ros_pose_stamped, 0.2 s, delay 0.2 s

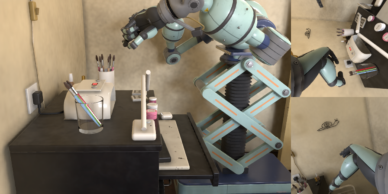R 511 -25 379, 52 67 -53, 85 -42 30, 96, tips 15 -12 123, 21 106 124, 4 106 125, -13 107 122. L 556 634 341, 75 26 -61, -33 95 0, 17, tips 17 -25 106, 17 -70 108, 6 -43 74, -10 -40 66. Camera 509 1413 439, -1 -96 -29, -100 1 0
right_pose: {position: {x: 0.5112, y: -0.0248, z: 0.3786}, orientation: {x: -0.702, y: -0.521, z: -0.468, w: 0.131}}
right_gripper: {position: 0.0960}
right_thumb: {thumb_x: 0.0149, thumb_y: -0.0120, thumb_z: 0.1231}
right_index: {index_x: 0.0211, index_y: 0.1056, index_z: 0.1242}
right_middle: {middle_x: 0.0039, middle_y: 0.1063, middle_z: 0.1253}
right_ring: {ring_x: -0.0125, ring_y: 0.1067, ring_z: 0.1216}
left_pose: {position: {x: 0.5562, y: 0.6336, z: 0.3412}, orientation: {x: -0.149, y: 0.884, z: 0.072, w: 0.438}}
left_gripper: {position: 0.0170}
left_thumb: {thumb_x: 0.0168, thumb_y: -0.0247, thumb_z: 0.1063}
left_index: {index_x: 0.0169, index_y: -0.0699, index_z: 0.1080}
left_middle: {middle_x: 0.0064, middle_y: -0.0434, middle_z: 0.0739}
left_ring: {ring_x: -0.0101, ring_y: -0.0401, ring_z: 0.0661}

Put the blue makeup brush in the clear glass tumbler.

right_pose: {position: {x: 0.5118, y: -0.0246, z: 0.3782}, orientation: {x: -0.702, y: -0.521, z: -0.468, w: 0.131}}
left_pose: {position: {x: 0.5417, y: 0.6279, z: 0.3599}, orientation: {x: -0.151, y: 0.899, z: 0.066, w: 0.406}}
left_gripper: {position: 0.0171}
left_thumb: {thumb_x: 0.0165, thumb_y: -0.0245, thumb_z: 0.1069}
left_index: {index_x: 0.0170, index_y: -0.0699, index_z: 0.1080}
left_middle: {middle_x: 0.0065, middle_y: -0.0434, middle_z: 0.0740}
left_ring: {ring_x: -0.0102, ring_y: -0.0398, ring_z: 0.0653}
